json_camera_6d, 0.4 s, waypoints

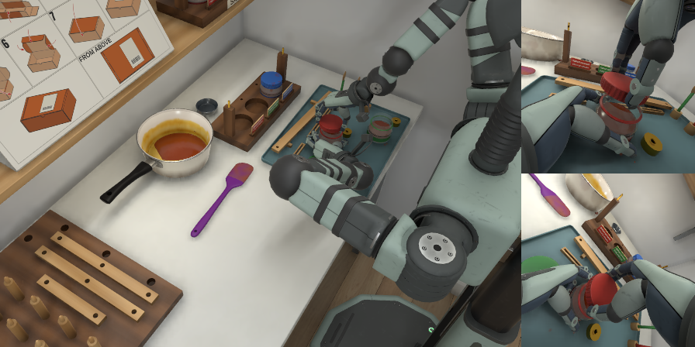R 192 -136 1292, -2 65 76, -85 -41 32, 57, tips 13 8 105, 19 78 107, 5 78 105, -9 37 46. L 191 -98 1345, 23 -40 89, 96 23 -14, 81, tips 13 8 104, 20 -86 105, 6 -86 105, -9 -34 55. Base. Camera 971, 3 -65 -76
{"right": {"position": [0.192, -0.136, 1.292], "rotation": [-0.519, 0.643, -0.563, -0.855, -0.405, 0.324], "gripper": 0.057, "thumb": [0.013, 0.008, 0.105], "index": [0.019, 0.078, 0.107], "middle": [0.005, 0.078, 0.105], "ring": [-0.009, 0.037, 0.046]}, "left": {"position": [0.191, -0.098, 1.345], "rotation": [0.150, -0.887, -0.436, 0.962, 0.233, -0.144], "gripper": 0.081, "thumb": [0.013, 0.008, 0.104], "index": [0.020, -0.086, 0.105], "middle": [0.006, -0.086, 0.105], "ring": [-0.009, -0.034, 0.055]}, "base": [0.000, 0.000, 0.000]}

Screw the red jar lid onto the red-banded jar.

{"right": {"position": [0.192, -0.135, 1.292], "rotation": [-0.526, 0.641, -0.559, -0.850, -0.411, 0.329], "gripper": 0.043, "thumb": [0.014, 0.035, 0.099], "index": [0.018, 0.071, 0.108], "middle": [0.006, 0.057, 0.102], "ring": [-0.009, 0.037, 0.046]}, "left": {"position": [0.191, -0.098, 1.345], "rotation": [0.149, -0.884, -0.444, 0.959, 0.238, -0.152], "gripper": 0.076, "thumb": [0.013, 0.004, 0.105], "index": [0.020, -0.083, 0.105], "middle": [0.005, -0.082, 0.105], "ring": [-0.009, -0.034, 0.054]}, "base": [-0.001, 0.000, 0.000]}
